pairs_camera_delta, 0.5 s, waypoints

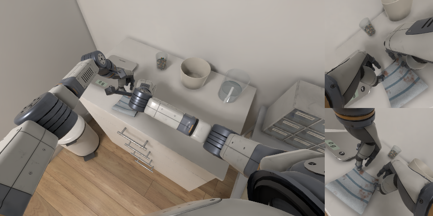R -94 -51 689, -16 36 92, 18 -90 39, 11, tips 15 28 124, 15 65 126, 6 44 74, -10 40 66, -22 40 58. L -155 -82 710, 1 68 74, -52 63 -57, 11, tips 15 -28 124, 15 -65 125, 6 -43 74, -10 -40 66, -21 -39 59. Camera 591, 0 -53 -85

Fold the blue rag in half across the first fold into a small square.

R: position x=+7 y=-21 z=-24 rotation rx=+0.0 ry=+0.2 rz=-0.1 grip=+1 thumb thumb_x=+0 thumb_y=+0 thumb_z=+0 index index_x=+0 index_y=+0 index_z=-1 middle middle_x=+0 middle_y=+0 middle_z=+0 ring ring_x=+0 ring_y=+0 ring_z=+0 little little_x=+0 little_y=-1 little_z=+1 | L: position x=+1 y=-23 z=-22 rotation rx=+0.6 ry=+0.4 rz=+0.4 grip=+1 thumb thumb_x=+0 thumb_y=+0 thumb_z=+0 index index_x=+0 index_y=+0 index_z=+0 middle middle_x=+0 middle_y=+0 middle_z=+0 ring ring_x=+0 ring_y=+0 ring_z=+0 little little_x=+0 little_y=+0 little_z=+0
